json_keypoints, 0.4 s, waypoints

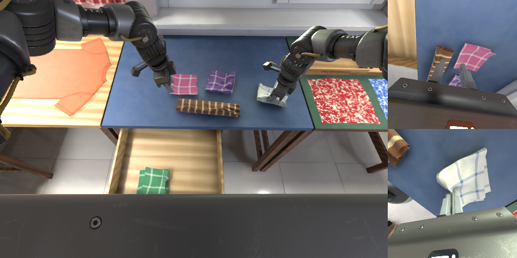R 611 -335 831, 7 2 -100, 88 -48 5, 3. L 621 90 904, 11 -20 -97, 99 7 10, 35. Base. Head 0 62. Camera 115 0 1487, 47 0 -88, 0 -100 0
{"right": {"points": [602.6, -337.9, 951.1, 600.8, -329.9, 830.9, 620.7, -340.8, 832.0]}, "left": {"points": [607.7, 113.8, 1021.1, 648.6, 92.2, 907.0, 593.7, 88.2, 901.5]}, "base": [0.0, 0.0, 0.000], "head": [-0.001, 1.081]}

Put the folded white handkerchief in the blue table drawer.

{"right": {"points": [608.9, -340.8, 986.3, 606.5, -332.7, 866.1, 626.8, -343.9, 867.1]}, "left": {"points": [607.6, 113.8, 1021.0, 648.5, 92.2, 906.9, 593.6, 88.3, 901.4]}, "head": [-0.004, 1.082]}
